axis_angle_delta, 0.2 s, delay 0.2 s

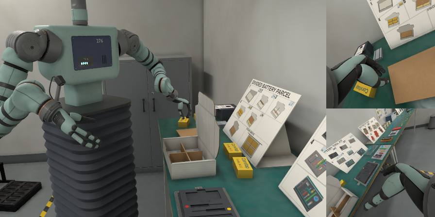R 410 -249 226, 27 84 -47, 81 -46 -36, 81, tips 13 -10 103, 18 89 104, 3 90 105. L 249 398 86, 18 -4 -98, -37 -93 -3, 15, tips 13 -25 105, 18 -53 106, 4 -53 105. Base. Camera 1018 -649 463, -64 73 -25, 76 65 -4

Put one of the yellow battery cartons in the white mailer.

right position: 0.0 0.0 0.0
left position: -2.1 4.9 -0.3; rotation: -0.06 -0.26 0.96 16.7; gripper: 1.6; thumb: -0.1 0.0 0.0; index: 0.0 0.0 0.0; middle: 0.0 0.0 0.0
base: 0.0 0.0 0.0
